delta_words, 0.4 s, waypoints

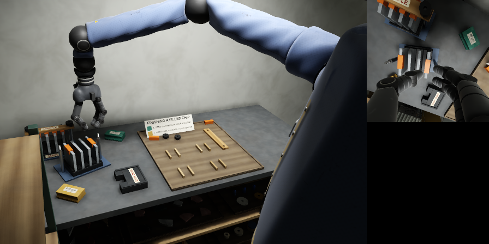R -349 615 1118, 0 100 0, 71 0 70, 23, tips 0 -23 177, 15 22 178, -15 22 178. Camera 1654, 3 46 89, 100 -5 0

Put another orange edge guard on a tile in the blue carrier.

R left 1 open 43t500471507i500530506m500532507
